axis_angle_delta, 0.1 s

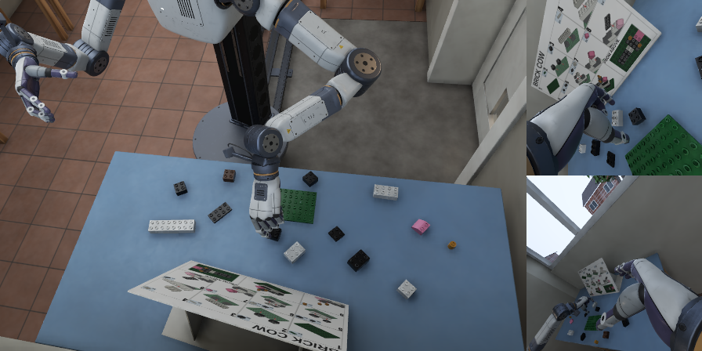R 539 -48 341, -19 96 -19, 98 19 -3, 96, tips 15 -12 123, 21 106 124, 4 106 125, -13 107 122, -28 104 102. L 513 494 83, -3 31 -95, -99 -15 -2, 45, tips 15 -4 126, 15 -85 126, 6 -44 75, -10 -40 66, -21 -39 60. Base. Camera 838 742 1002, -40 -31 -86, -48 87 -9

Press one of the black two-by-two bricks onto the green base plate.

right position: 0.0 0.0 0.0
left position: 0.0 0.0 0.0; rotation: 0.34 -0.88 0.32 0.1; gripper: 4.2; thumb: 0.0 -0.2 -0.2; index: 0.0 0.4 0.0; middle: 0.0 0.0 0.1; ring: 0.0 0.0 0.0; little: 0.0 0.0 0.0
base: 0.0 0.0 0.0
